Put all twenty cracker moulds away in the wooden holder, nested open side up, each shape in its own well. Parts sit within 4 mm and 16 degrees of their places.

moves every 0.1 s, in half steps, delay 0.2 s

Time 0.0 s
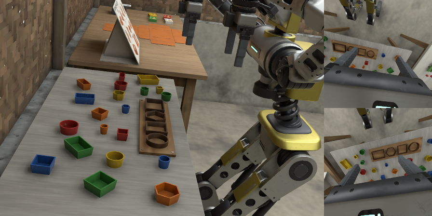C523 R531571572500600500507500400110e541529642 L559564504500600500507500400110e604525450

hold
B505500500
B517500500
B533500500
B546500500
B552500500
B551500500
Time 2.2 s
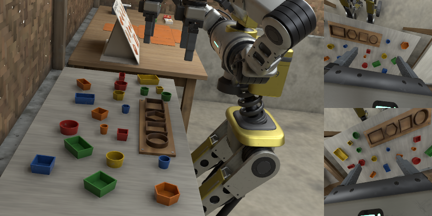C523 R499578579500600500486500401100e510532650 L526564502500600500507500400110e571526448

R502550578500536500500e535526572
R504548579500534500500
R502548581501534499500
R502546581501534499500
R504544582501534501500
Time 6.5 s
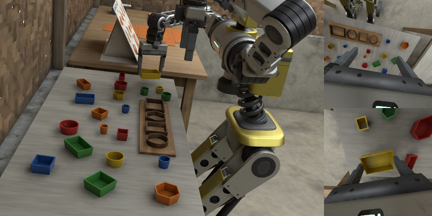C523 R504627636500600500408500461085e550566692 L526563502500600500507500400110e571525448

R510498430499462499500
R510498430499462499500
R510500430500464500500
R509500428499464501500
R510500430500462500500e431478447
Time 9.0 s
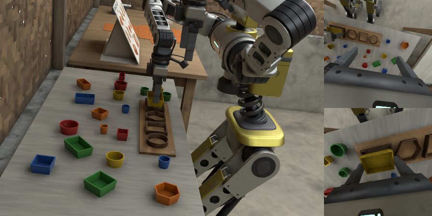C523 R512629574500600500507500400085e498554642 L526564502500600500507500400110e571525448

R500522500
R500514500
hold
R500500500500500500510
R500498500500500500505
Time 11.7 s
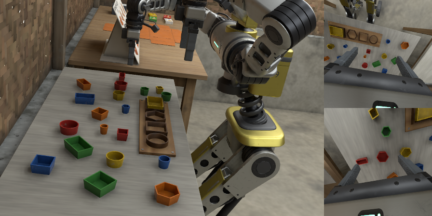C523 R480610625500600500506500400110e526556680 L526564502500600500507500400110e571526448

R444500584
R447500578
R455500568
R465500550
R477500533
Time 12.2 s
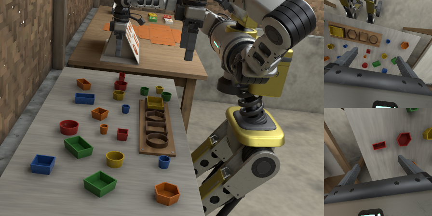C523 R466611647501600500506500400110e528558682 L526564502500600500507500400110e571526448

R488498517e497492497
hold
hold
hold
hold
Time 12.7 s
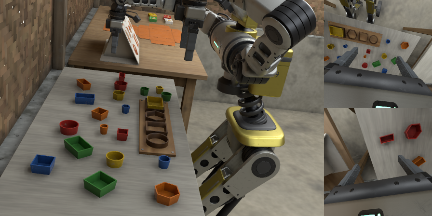C523 R463610651500600500507500400110e528558682 L526564502500600500507500400110e571526448

L499500499500498500500
L499500496501496501500
L496498493501492501500
L493498487503486503500e511504497
L491498481504482504500e517506495
L489498477506478503500e517510492
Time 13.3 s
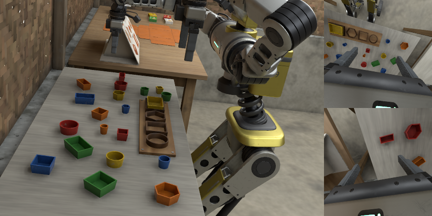C523 R463611651500600500507500400110e528558682 L525563500498600501514501401110e572526447

L486498474506474503500e517512492
L485498470507470504500e521516491
L485498464508466506500e523518489
L485500459510462504500e524522488
L484502454510460504500e524526488
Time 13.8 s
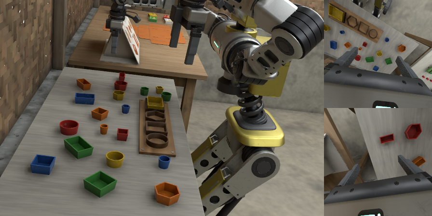C523 R463610651500600500507500400110e528557682 L521563492493600507539509408110e578530444

L483504453513458505500e524528488
L484508452514456503500e523532486
L484514449516454502500e520536486
L483518447516454499500e517538486
L483522447516454499500e513538488
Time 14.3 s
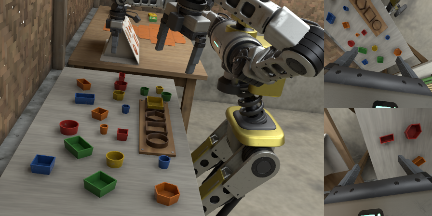C523 R463611651500600500507500400110e528557682 L517565479486598516572521434110e584539441

L483528447517454498500e512544486
L481534449518454496500e507544487
L480540453519454493500e500542489
L478542460517456492500e493540490
L477546464517458489500e488542490
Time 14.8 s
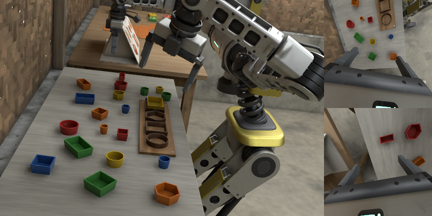C523 R463610651500600500507500400110e528557682 L511573465480595525594526476110e586551437

L475552468514460486500e485544490
L474554472513462485500e480540491
L472554480512462486500e475536491
L471552484510464485500e472532494
L469552488506468483500
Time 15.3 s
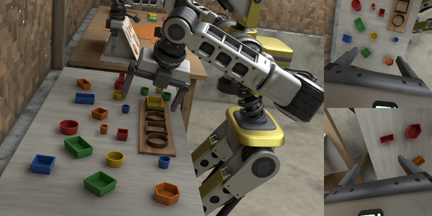C523 R463610651500600500506500400110e528558682 L504587457481593532598514517110e581563435

L469552491503470483500
L469548494500470483500
L470544495498472483500e462518498
L470542495496474484500
R500502500 L472536494495476486500
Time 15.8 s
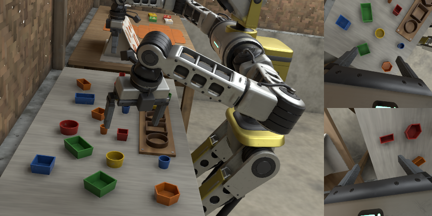C523 R463610651500600500507500400110e528557682 L495601454487595529589498545110e571569434

L475532494492478486500
L478526491489478488500e469504502
L479522490488478490500
Re501500499 L480518488488480490500e480454502
Re499500499 L483518488488482490500e483448502
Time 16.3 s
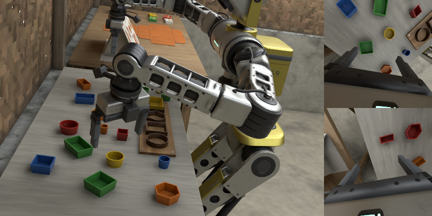C523 R463611651500600500506500400110e528557682 L488609452494598519576492564110e561573435

L486514480485478493500e484456504
L486512477483478491500e480470505
L488506481486484494500e483482505
L492506486490488496500e487488504
L493502487492490497500e487490504
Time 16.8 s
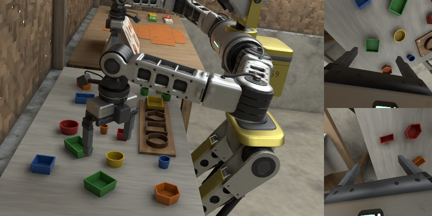C523 R463611651500600500507500400110e528557682 L484612448499600507565496576110e556564436

L495502489493492498500e491492503
L496500493493494498500
L499500496
L500500497497498500500
hold
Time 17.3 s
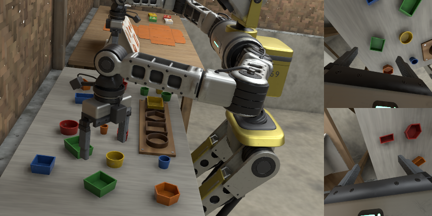C523 R463611651500600500507500400110e528557682 L483613446500600500559500580110e554563437

hold
L500520500500500500462
L500540500
L500560500501498499500
L499570499503496500500
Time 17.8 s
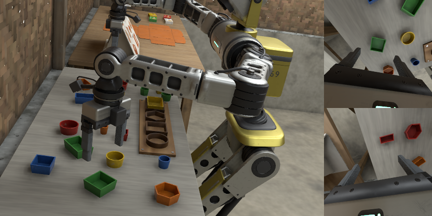C523 R463611651500600500507500400110e528557682 L483617446500600500559500581072e554564437

L497560500
L500542500
L500520500499500501500
hold
hold
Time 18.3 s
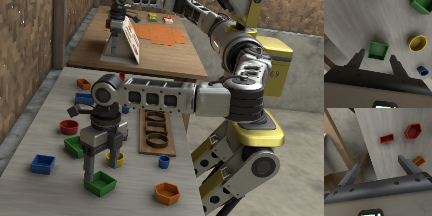C523 R463611651500600500507500400110e528557682 L483630446500600500557500582072e554567437

hold
L500500500
L500506500
L500514500
L500520500
L500520500
L500516500
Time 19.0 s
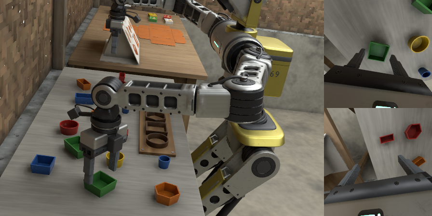C523 R463611651500600500507500400110e528557682 L483632446500600500557500582072e554567437

L500512500
L500508500
hold
hold
L500500500500500500481
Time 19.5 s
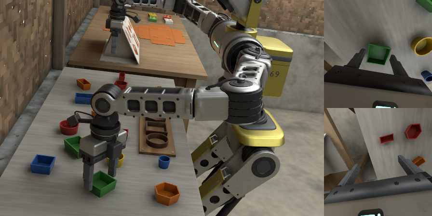C523 R463611651500600500507500400110e528557682 L483636446500600500557500582072e553568437

hold
hold
hold
L500498500
L500482500
L501464504
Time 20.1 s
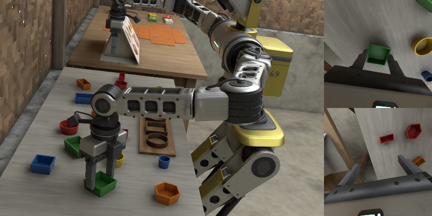C523 R463611651500600500507500400110e528557682 L483636446500600500557500582057e553568437

L511456531
L523460561e513484499
L532474580499510499500
L535488589501520499500
L536498593501526499500
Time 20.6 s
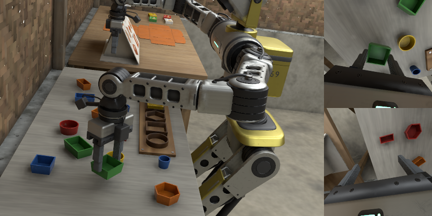C523 R463611651500600500507500400110e528557682 L487626457500600500560501580057e556565436

L536500596501530499500
L536500596500532500500
L536500596500532500500
L536500596501532499500
L535500594501532499500e456490515
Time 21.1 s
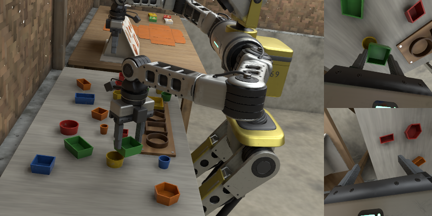C523 R463611651500600500507500400110e528557682 L498626483500600499580501560057e553565437

Re500502500 L535500594501532499500e449486519
L537500594501532499500e443486524
L537500594500532500500
L535500594501532501500
L533502587501532499500
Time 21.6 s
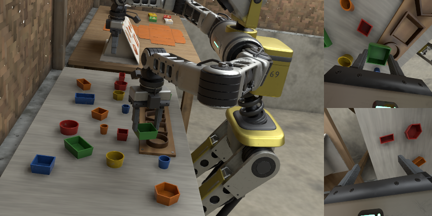C523 R463611651500600500506500400110e528558682 L508626509500600500594500533057e538562444

L528502576501532499500
L521506557500526500500
L513508537500518500500
L505504517
L501500504503502500500
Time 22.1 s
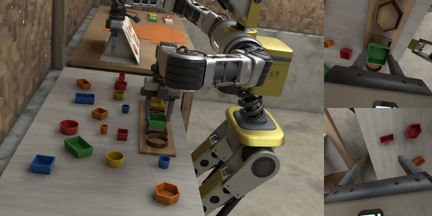C523 R463611651500600500507500400110e528557682 L515627528500600499600500507057e522562457

hold
L500500500500500500500
hold
L499502499
L499512499
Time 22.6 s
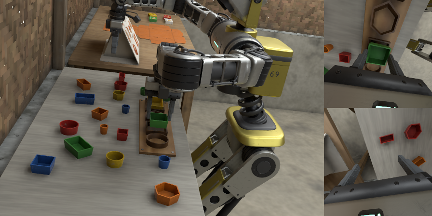C523 R463611651500600500507500400110e528557682 L515627528500600500600500507057e522562457

L497522500e496504507
L497524500
L497520500
L500516500
L500512500
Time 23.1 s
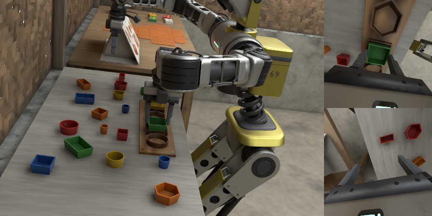C523 R463611651500600500507500400110e528558682 L515632528500600500600500507057e521563457

hold
L500500500500500500510
L500500500500500500505
L500498500
L497482497
